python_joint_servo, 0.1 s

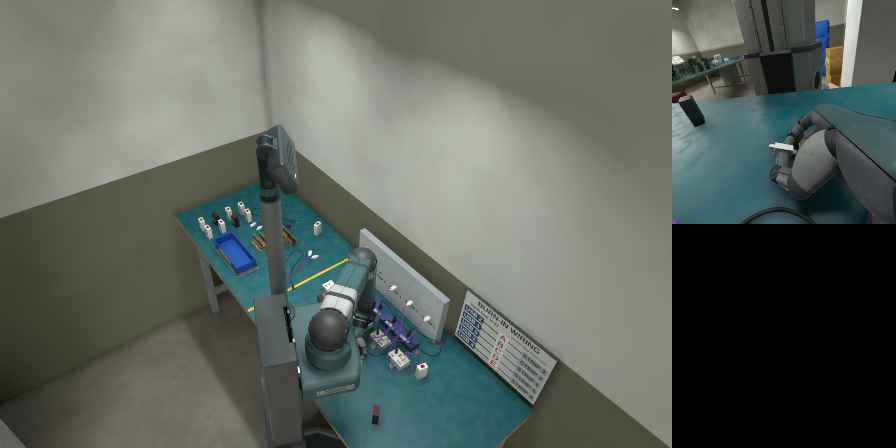R joints -58 90 78 71 -117, 223 189 1, 16 -75 -64, -98 -21 0, 0, tips 18 37 105, 19 60 106, 6 45 63. Torso joints 819. Base. Camera -120 -826 1617, 18 74 -65, 98 -22 1
arm.servo_j([-1.008, 1.576, 1.366, 1.234, -2.039])
arm.gripper.move(0.000)
arm.move_thumb(0.018, 0.037, 0.105)
arm.move_index(0.019, 0.060, 0.106)
arm.move_middle(0.006, 0.045, 0.063)
torso.move(0.819)
base.move(0.000, 0.000, 0.000)

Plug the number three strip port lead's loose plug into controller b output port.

arm.servo_j([-1.008, 1.577, 1.365, 1.235, -2.039])
arm.move_thumb(0.018, 0.042, 0.103)
arm.move_index(0.019, 0.056, 0.104)
